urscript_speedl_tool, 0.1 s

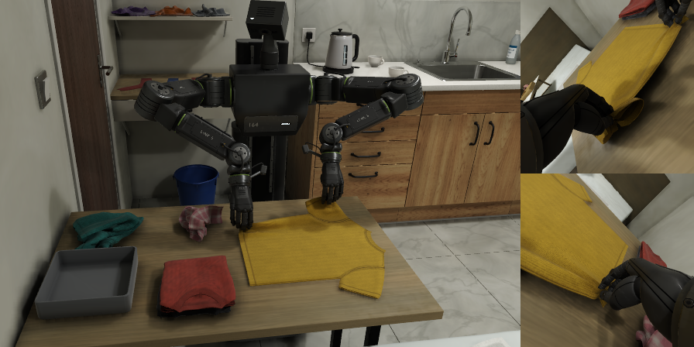R -25 700 1155, -1 100 5, 17 5 -98, 0, tips 13 38 102, 21 47 105, 3 48 105, -10 42 102, -23 44 92. L 220 670 1265, -1 100 5, -1 -5 100, 0, tips 11 -40 102, 20 -46 106, 4 -48 106, -10 -40 102, -23 -42 92. Base. Camera 1489, 1 42 91, 100 -2 0

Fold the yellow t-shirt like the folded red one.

speedl(in_tool([0.003, 0.017, -0.025, 0.09, 0.00, 0.00]), a=5) # right
rq_move(255) # right
set_thumb([0.000, 0.000, 0.000]) # right
set_index([0.000, 0.000, 0.000]) # right
set_middle([0.000, 0.000, 0.000]) # right
set_ring([0.000, 0.000, 0.000]) # right
set_little([0.000, 0.000, 0.000]) # right
speedl(in_tool([-0.009, -0.074, -0.064, -0.13, -0.01, -0.15]), a=5) # left
rq_move(255) # left
set_thumb([0.000, 0.000, 0.000]) # left
set_index([0.000, 0.000, 0.000]) # left
set_middle([0.000, 0.000, 0.000]) # left
set_ring([0.000, 0.000, 0.000]) # left
set_little([0.000, 0.000, 0.000]) # left
set_base([0.000, 0.000, 0.00])
